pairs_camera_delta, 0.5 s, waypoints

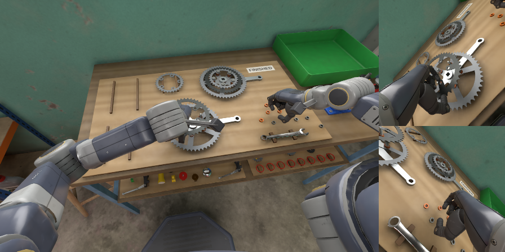R 315 -43 634, 0 56 83, -39 -76 51, 14, tips 18 26 107, 17 68 108, 6 43 74, -10 40 66, -21 39 59. L -17 14 572, 0 56 83, -10 82 -56, 24, tips 16 -20 106, 16 -74 108, 6 -44 68, -10 -41 61, -21 -40 56. Base. Camera 541, 0 -56 -83

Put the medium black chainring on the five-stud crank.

R: position x=+0 y=+0 z=+0 grip=-1 thumb thumb_x=+0 thumb_y=+0 thumb_z=+0 index index_x=+0 index_y=+0 index_z=+0 middle middle_x=+0 middle_y=+0 middle_z=+0 ring ring_x=-1 ring_y=+0 ring_z=+1 little little_x=+0 little_y=+0 little_z=+0 | L: position x=+20 y=+12 z=-4 rotation rx=+0.2 ry=+0.9 rz=+0.7 grip=-15 thumb thumb_x=+0 thumb_y=-3 thumb_z=+0 index index_x=+0 index_y=+3 index_z=-1 middle middle_x=+0 middle_y=+0 middle_z=-1 ring ring_x=+0 ring_y=+0 ring_z=+0 little little_x=+1 little_y=+0 little_z=+0 | base forward=+0 left=+0 turn_left=+0.0
